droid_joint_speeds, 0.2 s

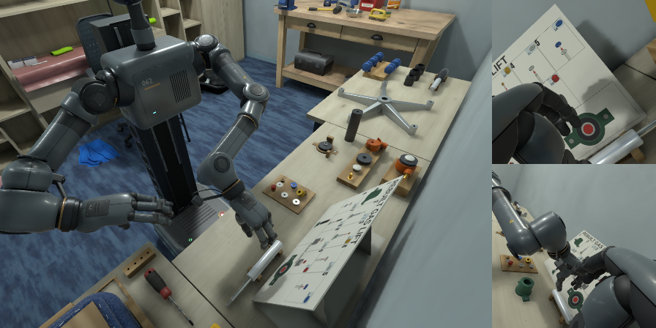R joints 9 61 20 109 111 -81 -27, 507 -319 1041, 5 42 -91, 58 73 36, 96, tips 17 -13 122, 29 106 123, 6 107 125, -18 107 121. L joints 72 12 -75 73 22 -76 87, 671 -121 903, 22 3 -97, -97 -6 -22, 42, tips 17 -18 123, 26 -75 124, 6 -76 124, -13 -40 67. Torso joints 613. Base. Camera 925 -381 1525, -53 49 -69, 70 71 -4

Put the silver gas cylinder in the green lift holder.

[-0.01, 0.00, 0.00, 0.01, 0.00, 0.00, 0.00, 0.00, 0.000, 0.000, 0.000, 0.000, 0.000, 0.000, 0.000, 0.000, 0.000, 0.000, 0.000, 0.000, 0.03, -0.36, -0.14, -0.74, -0.03, 0.38, 0.02, 0.56, 0.000, 0.000, 0.000, 0.000, 0.000, 0.000, 0.000, 0.000, 0.000, 0.000, 0.000, 0.000, 0.003, 0.000, 0.000, 0.00]
